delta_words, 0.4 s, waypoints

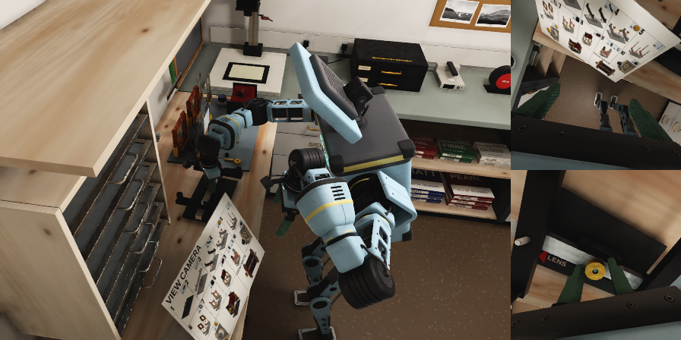R -144 1095 1085, 0 100 0, -45 0 90, 38. L 94 822 705, -26 97 -1, -4 0 100, 110. Base. Camera 1175, 2 68 73, 100 -3 0

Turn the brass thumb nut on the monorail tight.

R right 0 ccw 52 L right 0 B500500500
